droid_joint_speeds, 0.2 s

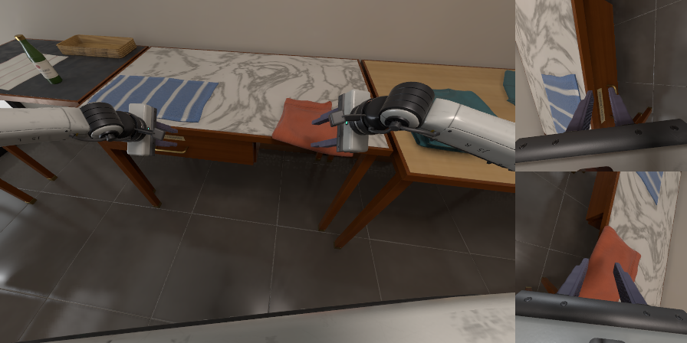R joints 64 60 -68 115 -127 60 -30, 569 -218 252, 63 22 -75, 78 -11 62, 55. L joints 98 43 -124 88 -118 29 -34, 663 232 188, 63 -18 -75, -74 14 -66, 33. Torso joints 318. Base. Head -5 52. Camera 145 -7 635, 61 -5 -79, -9 -100 0

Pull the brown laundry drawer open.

[-0.31, 0.33, 0.00, 0.28, -0.51, -0.30, 0.32, 0.55, -0.39, 0.12, 0.11, -0.22, -0.77, -0.26, 0.28, 0.74, 0.000, 0.000, 0.000, 0.00, 0.00, 0.00]
